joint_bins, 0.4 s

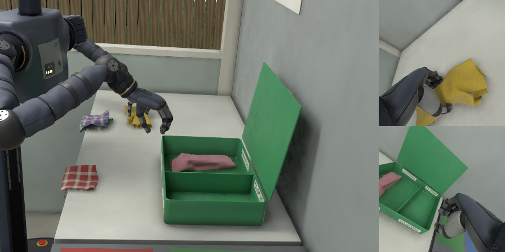R joints 65 51 -56 122 51 -75 44, 538 -151 292, 16 6 -98, 93 33 17, 26, tips 15 26 124, 21 67 125, 4 67 125, -12 67 122, -28 69 109. L joints 104 130 -139 116 36 -35 46, 226 548 24, -8 -4 -100, -86 -51 9, 50, tips 16 -11 124, 21 -76 125, 4 -75 126, -13 -72 121, -28 -70 109. Torso joints 747. Base. Camera 917 -1326 832, -21 89 -39, 96 26 8

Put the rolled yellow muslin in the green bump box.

128 128 128 128 128 128 128 67 128 128 128 128 128 128 128 128 128 128 128 128 128 128 128 117 129 142 135 136 125 126 93 128 128 128 128 128 128 128 128 128 128 128 128 128 128 128 128 128 128 128
